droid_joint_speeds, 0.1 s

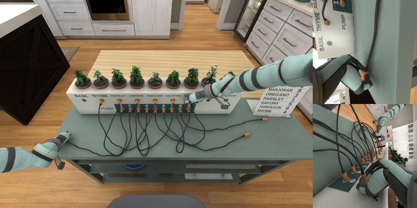R joints 98 47 -133 77 22 31 17, 573 -172 892, 46 7 -88, -16 99 0, 1, tips 18 29 90, 15 49 91, 5 37 53. L joints 44 79 -92 106 1 -58 89, 416 462 785, 23 60 -77, -94 35 0, 1, tips 16 -29 89, 15 -49 91, 5 -38 53. Torso joints 286. Base. Head 0 45. Camera 113 1 1411, 65 0 -76, 0 -100 0

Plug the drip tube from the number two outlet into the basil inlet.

[0.02, 0.03, 0.01, 0.05, 0.01, -0.03, 0.00, 0.98, 0.000, -0.012, -0.010, 0.000, 0.019, 0.000, 0.000, 0.000, 0.000, 0.21, 0.34, -0.07, 0.18, -0.43, 0.82, -0.41, 1.00, -0.005, 0.013, 0.008, -0.008, -0.013, 0.004, 0.000, -0.004, -0.012, 0.000, 0.000, 0.000, 0.00, 0.00, 0.00]
